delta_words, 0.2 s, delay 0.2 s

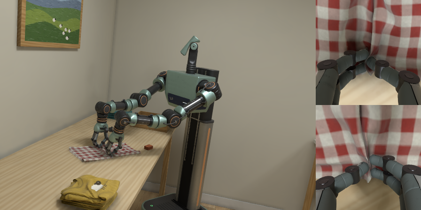R -279 631 1713, 0 100 0, -79 0 -62, 1, tips 0 -8 141, 12 9 144, -12 11 144. L -187 627 1600, -18 96 23, 78 0 62, 0, tips 0 6 143, 12 -8 145, -12 -8 145. Base. Camera 646, 2 19 98, 99 -12 0

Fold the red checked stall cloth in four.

R right 1 down 4 away 1 tipaway 0 close 1t500505499i500495499m500494499 L down 2 tipaway 0t500482489i500516493m500517492 B500500500
